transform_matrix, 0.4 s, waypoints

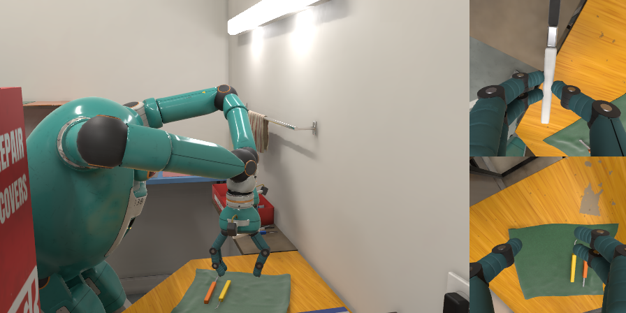R 442 -359 849, -1 0 -100, -99 16 1, 61, tips 0 -39 145, 12 39 147, -12 38 147. L 466 79 783, 2 3 -100, 61 -79 -1, 7, tips 0 13 145, 12 -12 147, -12 -12 146. Base. Camera 450 -1302 1276, -2 98 -18, 100 2 0
right matrix: -0.164 -0.986 -0.007 0.442 -0.986 0.164 0.001 -0.359 0.000 0.007 -1.000 0.849; gripper: 0.061; thumb: 0.000 -0.039 0.145; index: 0.012 0.039 0.147; middle: -0.012 0.038 0.147
left matrix: 0.794 0.607 0.018 0.466 0.607 -0.794 0.027 0.079 0.031 -0.011 -0.999 0.783; gripper: 0.007; thumb: 0.000 0.013 0.145; index: 0.012 -0.012 0.147; middle: -0.012 -0.012 0.146
base: 0.000 0.000 0.000

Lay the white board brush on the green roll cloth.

right thumb: 0.000 -0.040 0.146
left matrix: 0.520 0.854 0.014 0.420 0.854 -0.520 0.030 -0.076 0.033 -0.003 -0.999 0.786; gripper: 0.000; thumb: 0.000 0.003 0.141; index: 0.012 -0.004 0.144; middle: -0.012 -0.004 0.143
